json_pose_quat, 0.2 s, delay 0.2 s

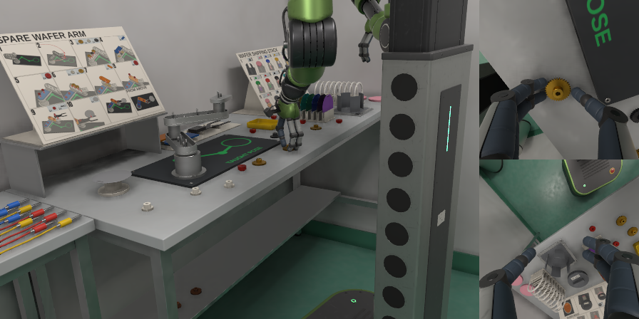R 273 -463 237, 0 -1 -100, 35 94 -1, 72, tips 0 -45 146, 12 44 147, -12 44 147. L 294 37 13, 0 1 -100, 94 -34 0, 37, tips 0 28 146, 12 -27 147, -12 -27 147. Base. Camera -581 1104 403, 69 -66 -30, -71 -70 -6
{"right": {"position": [0.273, -0.463, 0.237], "rotation": [0.000, 0.177, 0.984, -0.005], "gripper": 0.072, "thumb": [0.000, -0.045, 0.146], "index": [0.012, 0.044, 0.147], "middle": [-0.012, 0.044, 0.147]}, "left": {"position": [0.294, 0.037, 0.013], "rotation": [0.001, -0.818, -0.575, -0.003], "gripper": 0.037, "thumb": [0.000, 0.028, 0.146], "index": [0.012, -0.027, 0.147], "middle": [-0.012, -0.027, 0.147]}, "base": [0.000, 0.000, 0.000]}

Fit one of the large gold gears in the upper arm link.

{"right": {"position": [0.274, -0.463, 0.238], "gripper": 0.073, "index": [0.012, 0.045, 0.146]}, "left": {"position": [0.294, 0.038, 0.015], "rotation": [0.001, -0.818, -0.575, -0.004], "gripper": 0.038, "thumb": [0.000, 0.029, 0.145], "index": [0.012, -0.027, 0.146], "middle": [-0.012, -0.027, 0.146]}}
